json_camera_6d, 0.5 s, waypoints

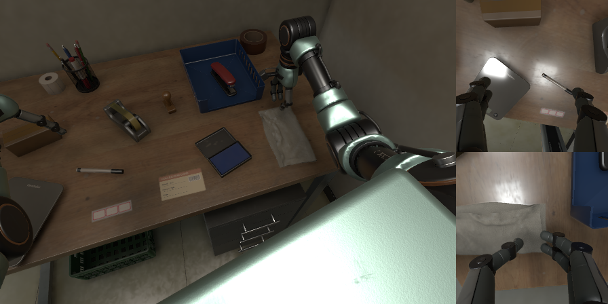R 172 -167 800, 0 55 83, -24 -81 54, 27, tips 0 -22 145, 12 21 147, -12 21 147. L -493 -27 598, 0 55 84, 88 -39 26, 126, tips 0 75 145, 12 -74 147, -12 -74 147. Camera 647, 0 -55 -84
{"right": {"position": [0.172, -0.167, 0.800], "rotation": [-0.971, 0.198, -0.133, -0.238, -0.808, 0.539], "gripper": 0.027, "thumb": [0.000, -0.022, 0.145], "index": [0.012, 0.021, 0.147], "middle": [-0.012, 0.021, 0.147]}, "left": {"position": [-0.493, -0.027, 0.598], "rotation": [-0.470, -0.739, 0.483, 0.882, -0.392, 0.259], "gripper": 0.126, "thumb": [0.000, 0.075, 0.145], "index": [0.012, -0.074, 0.147], "middle": [-0.012, -0.074, 0.147]}}

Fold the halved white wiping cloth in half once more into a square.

{"right": {"position": [0.172, -0.138, 0.841], "rotation": [-0.973, 0.204, -0.112, -0.232, -0.824, 0.517], "gripper": 0.027, "thumb": [0.000, -0.023, 0.145], "index": [0.012, 0.021, 0.147], "middle": [-0.012, 0.022, 0.147]}, "left": {"position": [-0.493, -0.026, 0.597], "rotation": [-0.470, -0.739, 0.482, 0.882, -0.393, 0.258], "gripper": 0.126, "thumb": [0.000, 0.075, 0.145], "index": [0.012, -0.074, 0.147], "middle": [-0.012, -0.074, 0.147]}}
